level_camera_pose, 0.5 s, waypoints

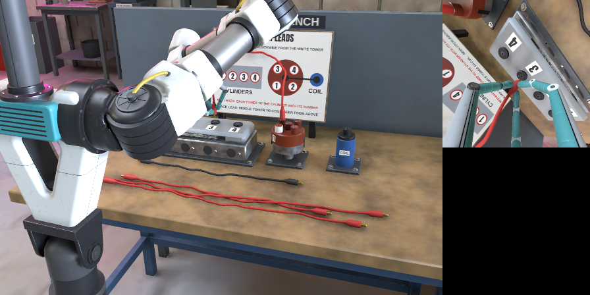R -48 546 1430, 22 84 49, -97 23 5, 13, tips 0 -14 197, 9 5 197, -12 7 198. Base. Camera 699, -2 43 90, 100 4 0
R488637608522584549403523505013t500500500i500500500m500500500 B500500500

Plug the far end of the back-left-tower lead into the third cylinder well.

R488639608523583551403524503000t499509497i499500500m509488495
